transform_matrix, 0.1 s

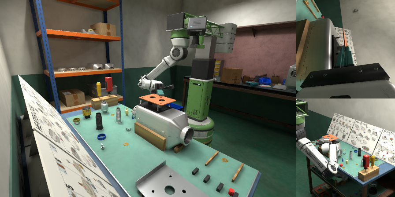R 741 206 198, 62 78 0, 0 0 100, 2. Base. Camera 1274 678 407, -65 -70 -30, -74 68 2
matrix: -0.785 0.002 0.620 0.741 0.620 0.003 0.785 0.206 0.000 1.000 -0.004 0.198; gripper: 0.002
base: 0.000 0.000 0.000

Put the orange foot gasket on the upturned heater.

matrix: -0.785 0.001 0.620 0.740 0.620 0.003 0.785 0.202 -0.001 1.000 -0.003 0.201; gripper: 0.000
